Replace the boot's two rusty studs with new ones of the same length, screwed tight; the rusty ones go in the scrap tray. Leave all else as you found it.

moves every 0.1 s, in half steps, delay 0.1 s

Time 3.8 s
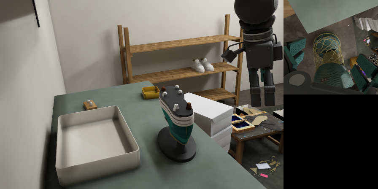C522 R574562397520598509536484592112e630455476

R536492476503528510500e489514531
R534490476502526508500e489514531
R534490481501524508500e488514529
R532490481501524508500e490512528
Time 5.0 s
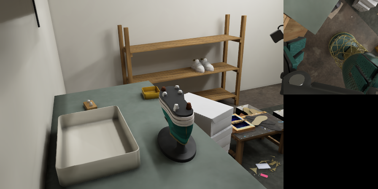C522 R594555386505600504580494560112e626462492

R515492495497514505500e497508516
R515494495497512503500e496506514
R513494496497510503500e497506511
R510494497499508503500e497506509
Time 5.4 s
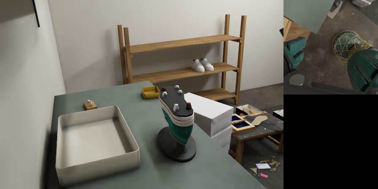C522 R597553385502600501586498551112e626463495

R508494498499506503500e498504507
R506496498499506503500e497504505
hold
R501500497
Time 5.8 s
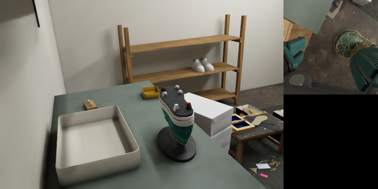C522 R599552384500600500588500547112e625464497

R501500497
hold
hold
hold
B502500497
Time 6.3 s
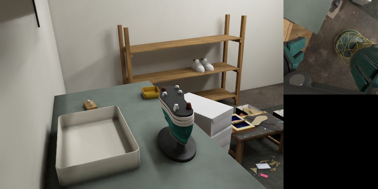C522 R599552384500600500588500547112e625464497

B507500486
B514500470
R499500503 B522499454
B528499442
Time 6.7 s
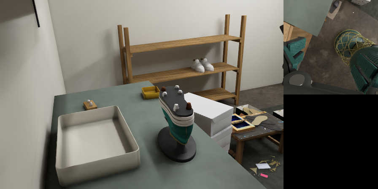C522 R595552388500600500590500543112e626464500

B531498436
R500500500500502500500 B533498432
B532498434
B529498441
